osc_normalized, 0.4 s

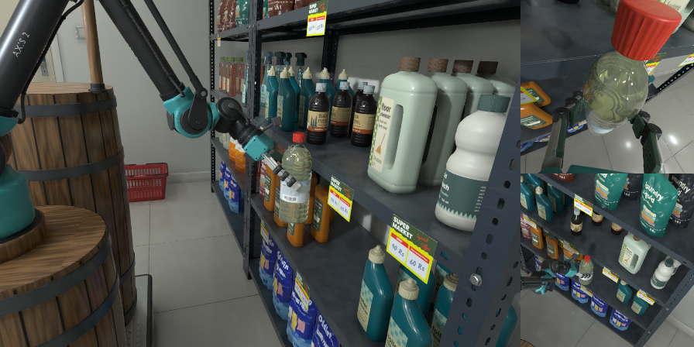R 189 659 824, 39 69 -61, 87 -50 0, 69. Camera 937 311 1130, -89 29 -34, 29 95 4

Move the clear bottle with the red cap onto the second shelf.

[-0.040, 0.067, -0.579, 0.000, 0.000, 0.000, -0.04]
